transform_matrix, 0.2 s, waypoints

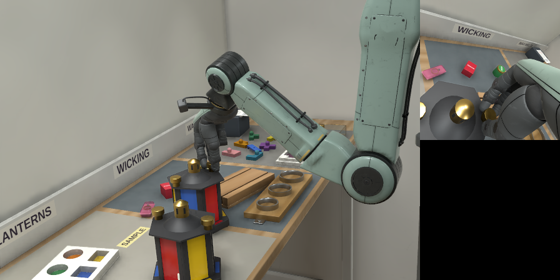R 477 132 139, 0 0 -100, 94 -33 0, 12, tips 13 38 148, 31 67 149, 6 72 150, -13 48 73. Base. Camera -517 787 562, 80 -53 -29, -57 -82 -8
matrix: 0.330 0.944 0.002 0.477 0.944 -0.330 0.003 0.132 0.004 0.001 -1.000 0.139; gripper: 0.012; thumb: 0.013 0.038 0.148; index: 0.031 0.067 0.149; middle: 0.006 0.072 0.150; ring: -0.013 0.048 0.073
base: 0.000 0.000 0.000

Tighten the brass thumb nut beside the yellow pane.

matrix: 0.548 0.836 0.003 0.476 0.836 -0.548 0.003 0.130 0.004 0.001 -1.000 0.137; gripper: 0.001; thumb: 0.027 0.074 0.133; index: 0.027 0.052 0.142; middle: 0.007 0.050 0.139; ring: -0.013 0.049 0.070
